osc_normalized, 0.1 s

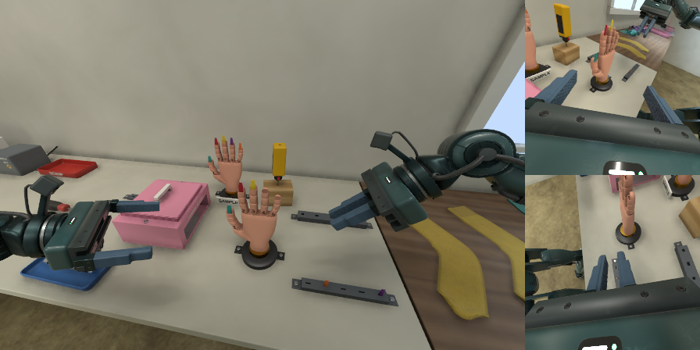R 386 -145 213, 12 70 -70, 98 -18 -1, 17. L 381 209 199, 30 -93 -22, -95 -31 0, 110. Base. Camera 119 -1 476, 85 -1 -53, -1 -100 0

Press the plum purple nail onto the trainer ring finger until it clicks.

[-0.034, -0.101, -0.095, 0.000, 0.000, 0.000, 0.69, 0.000, 0.000, 0.000, 0.000, 0.000, 0.000, -1.00, 0.000, 0.000, 0.000]
